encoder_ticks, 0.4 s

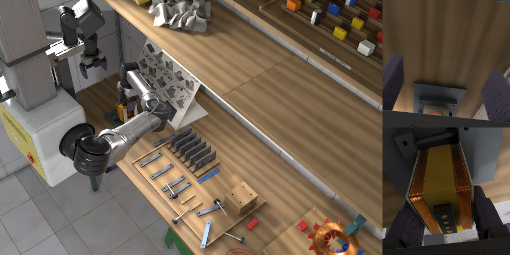R joints 68 -11 -89 64 80 -93 80, 442 159 105, -23 -9 -97, -5 -99 11, 55. L joints 53 71 -66 111 75 -84 125, 440 402 148, 0 0 -100, 100 -6 0, 94. Torso joints 387. Base. Camera -344 -1048 1544, 47 47 -74, 73 -68 3
2826,1922,1031,2779,2963,984,2954,55,2655,2853,1294,3307,2905,1097,3468,94,387,0,0,2048

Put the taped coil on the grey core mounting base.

2811,1945,1045,2799,2959,1018,2940,45,2656,2854,1294,3305,2905,1096,3466,94,387,0,0,2048
